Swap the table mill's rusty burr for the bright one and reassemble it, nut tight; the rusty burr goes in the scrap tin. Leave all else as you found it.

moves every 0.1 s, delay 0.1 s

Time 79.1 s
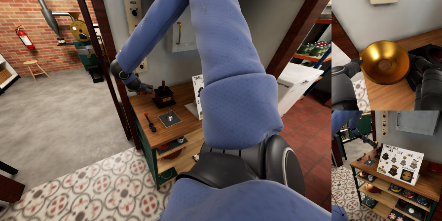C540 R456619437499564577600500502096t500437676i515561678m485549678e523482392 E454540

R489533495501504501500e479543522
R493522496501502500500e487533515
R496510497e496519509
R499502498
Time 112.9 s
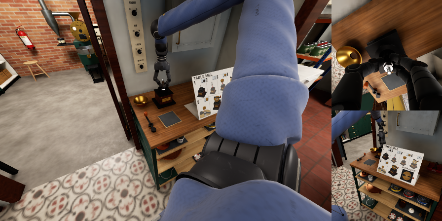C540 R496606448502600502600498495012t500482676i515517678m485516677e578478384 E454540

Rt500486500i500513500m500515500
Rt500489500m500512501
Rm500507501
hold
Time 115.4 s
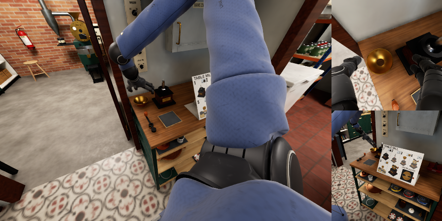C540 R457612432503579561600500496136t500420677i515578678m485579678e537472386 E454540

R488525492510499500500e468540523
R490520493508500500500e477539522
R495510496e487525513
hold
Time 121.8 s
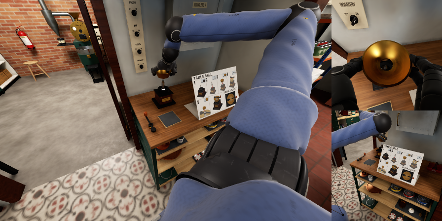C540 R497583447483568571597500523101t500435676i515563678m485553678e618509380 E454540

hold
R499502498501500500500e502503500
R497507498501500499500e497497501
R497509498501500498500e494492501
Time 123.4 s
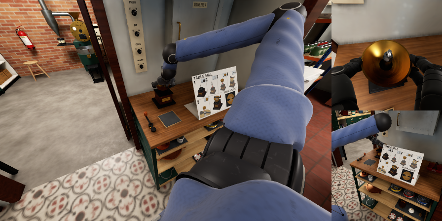C540 R496607447485568572597498523098t500436677i515563678m485552678e611509385 E454540

hold
hold
R501498498
R502498498
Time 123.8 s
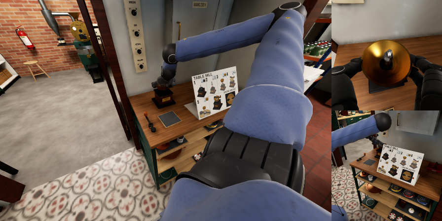C540 R496607447485568572597497523098t500437677i515563678m485552678e611509385 E454540

hold
hold
hold
hold
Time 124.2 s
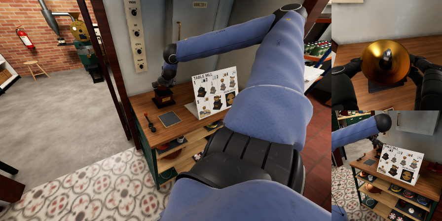C540 R497607447485568572597498523097t500437677i515562678m485551678e612510385 E454540

hold
Rt500503500i500494500m500500499
Rt500501500i500500501m500501500
Rt500498500i500502500m500502500
Rt500497500i500502500m500503500
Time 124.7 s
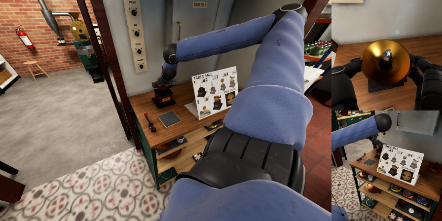C540 R497607447485568572597498523099t500436676i515564678m485552678e612510385 E454540

Rt500496500i500503500m500504500
Rt500492500i500507500m500512500
Rt500485500i500516500m500523500
Rt500482500i500517500m500523500
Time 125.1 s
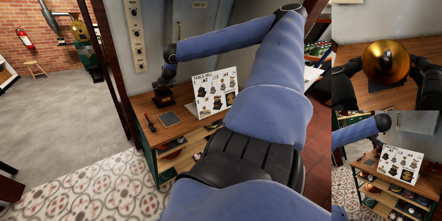C540 R497606447485568572597498523120t500426677i515572678m485565679e612510385 E454540

Rt500491500i500510499m500517499
Rt500497500i500503500
hold
Rm500502500
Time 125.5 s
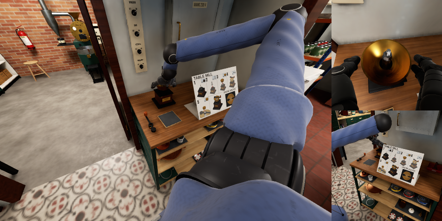C540 R497607447485568572597498523143t500416677i515582678m485581678e612510385 E454540

hold
hold
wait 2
R500493497t500509500i500492500m500491500
R501487496t500513500i500489500m500488500
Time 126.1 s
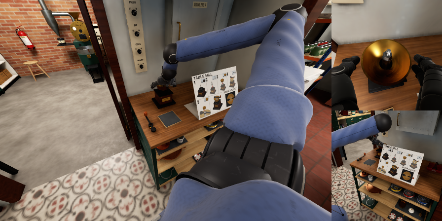C540 R497606447485568572597498523139t500418677i515580679m485580678e612510385 E454540

R501481494i500489500m500488500
R501476492t500506500i500489500m500488500
R501472491t500504500i500489500m500488500
R501473490t500505500i500489500m500488500e504487491
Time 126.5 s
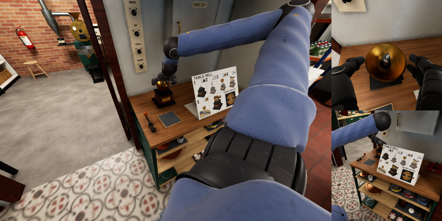C540 R497596444485567572597498523112t500430677i515565678m485564678e614506382 E454540

R497476483497499498500t500507500i500489500m500488500e496470488
R492480473493498497500t500508500i500489500m500488500e488461486
R487493462489498496500t500509500i500489500m500488500e482466492
R485507456486497495500t500509500i500489500m500488500e479476498
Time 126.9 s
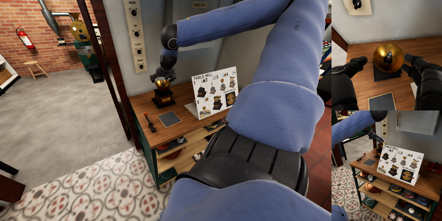C540 R495590436485573567597496525092t500438677i515553678m485551678e611493377 E454540

R485516454484496494500t500509500i500488500m500488500e477482502
R486519454484496494500t500509500i500488500m500488500e477487505
R486520454484496495500t500510500i500488500m500495500e478491506
R485522455484496495500t500511500i500494500m500495500e478496509
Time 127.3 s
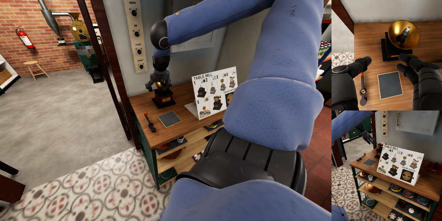C540 R489599413490588547595494532064t500451677i515538679m485536678e596480377 E454540

R485525457483496495500t500512500i500494500m500496500e478501512
R486528459483496495500t500512500e478503514
R487530460483495496500t500507499i500492499m500494499
R487531461484495497500t500503500i500499500m500499500
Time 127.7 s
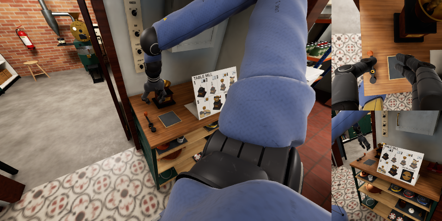C540 R484610397495596527592494538047t500463677i515532678m485533678e586478381 E454540

R488531462484496497500t500502500
R488528465485496497500
R490522472488496498500e489523519
R494515481491498499500e498524516
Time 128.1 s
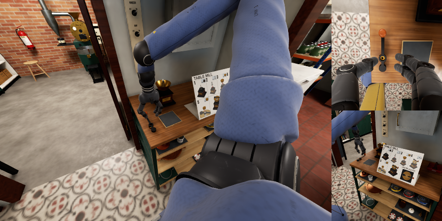C540 R479624380500600505589498545043t500466677i515531678m485532678e573483389 E454540

R498508489
hold
hold
hold
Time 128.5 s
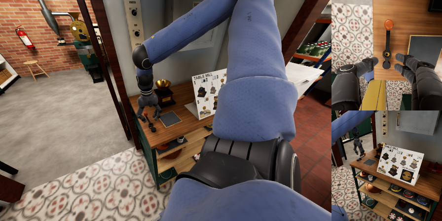C540 R478626377500600500589500545043t500466677i515531678m485532678e572485391 E454540

R500499499
hold
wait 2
R500506499
R500514500500499500500
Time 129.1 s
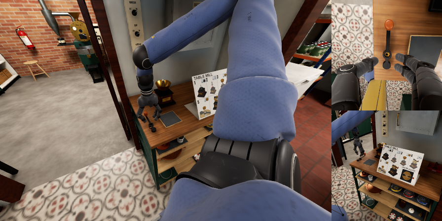C540 R478626377500600500589500545043t500466677i515531678m485532678e572486391 E454540

R499522500
R499525500
R500522499
R500515499
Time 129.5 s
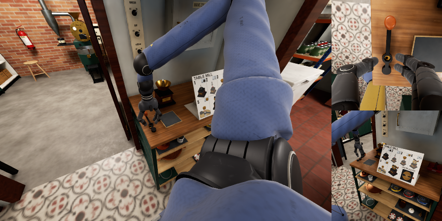C540 R478636378500600500589500546043t500466677i515531678m485532678e567490395 E454540

R501507499
hold
hold
hold
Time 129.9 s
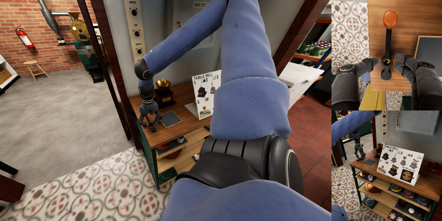C540 R478639378500600500589500546043t500466677i515531678m485532678e567491396 E454540

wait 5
R500499498t500509500i500491500m500492500
R500499497t500512500i500487500m500488500
Rt500512500i500487500m500488500
Rt500502499i500498499m500499499
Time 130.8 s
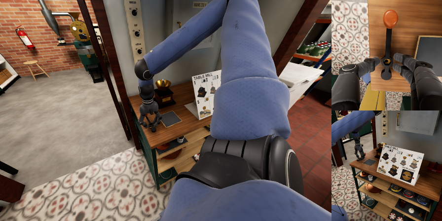C540 R478640377500600500589500546026t500475677i515523679m485523678e567491396 E454540

Rt500505497i500496497m500498498
Rt500512495i500491496m500493497
Rt500516494i500488496m500489497
Rt500514495m500490497
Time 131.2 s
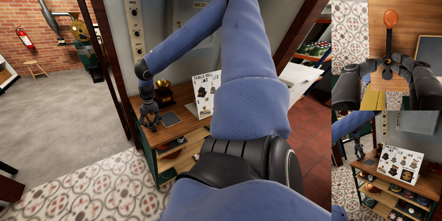C540 R478640377500600500589500546022t500477676i515522678m485522677e567491396 E454540

Rt500510497i500491497m500493498
R500497498
R500490498
R500482499500501500500
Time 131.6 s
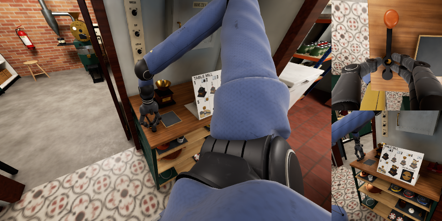C540 R478639377500600500589500546021t500477676i515521678m485521677e567491395 E454540

R501470502500506500500
R502459505500512500500t500511496m500492497e523490488
R503452511500519500500t500513495i500489497m500491497e528491487
R505452517500524500500t500515494i500488496m500489496
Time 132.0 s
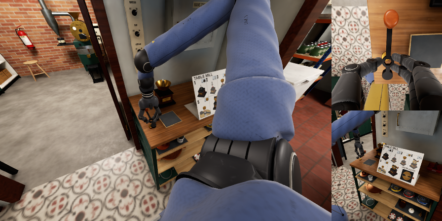C540 R479628379500600500593500538021t500477676i515521678m485521677e573487391 E454540

R505452521500527500500i500487496
R506452522500527499500t500516494m500488496
R507455525500527499500
R508458529500527499500
